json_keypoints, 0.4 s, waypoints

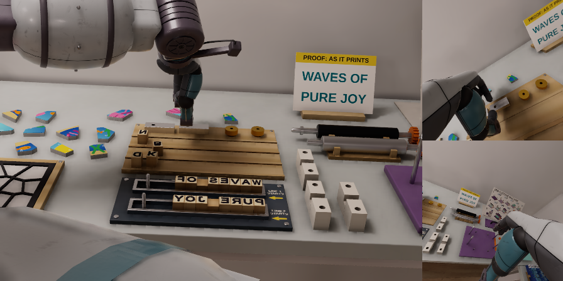R 774 -385 313, 0 0 -100, 100 0 0, 119, tips 21 -14 152, 30 130 154, 6 130 155. L 965 136 38, 0 -1 -100, -91 -42 0, 12, tips 24 -35 133, 26 -81 135, 8 -54 93. Camera 26 -273 502, 84 32 -45, 37 -93 5
{"right": {"points": [773.5, -385.2, 433.0, 704.1, -385.2, 312.9, 843.1, -385.1, 313.0], "thumb": [21.3, -13.6, 151.9], "index": [30.0, 129.6, 153.6], "middle": [5.7, 130.3, 154.5]}, "left": {"points": [964.5, 137.0, 158.1, 950.2, 129.4, 38.2, 979.5, 142.9, 38.1], "thumb": [24.3, -35.0, 133.3], "index": [26.1, -80.8, 135.1], "middle": [8.4, -54.4, 93.3]}}

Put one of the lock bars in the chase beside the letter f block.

{"right": {"points": [773.7, -385.3, 432.7, 704.4, -385.3, 312.6, 843.4, -385.2, 312.8]}, "left": {"points": [974.8, 141.8, 130.7, 960.9, 135.1, 10.6, 989.7, 148.5, 10.8], "thumb": [24.1, -34.7, 133.2], "index": [26.1, -80.9, 135.1], "middle": [8.4, -55.1, 92.8]}}
